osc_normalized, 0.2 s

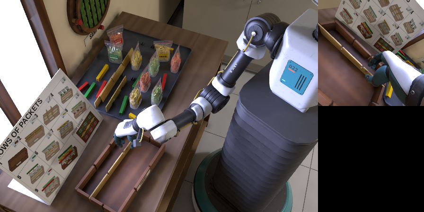R 504 -359 875, 4 8 -100, 48 -88 -5, 27, tips 16 27 124, 23 70 125, 5 67 124, -10 40 66, -22 39 60. Base. Camera 870 185 2044, -41 -41 -82, -71 70 0

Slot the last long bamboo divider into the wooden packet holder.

[-0.036, -0.153, 0.148, -0.005, 0.003, 0.062, 0.42, -0.007, -0.003, 0.000, 0.000, 0.000, 0.000, 0.000, 0.000, 0.000, 0.000, 0.000, 0.000, 0.000, 0.000, 0.000, 0.000, 0.000, 0.000]
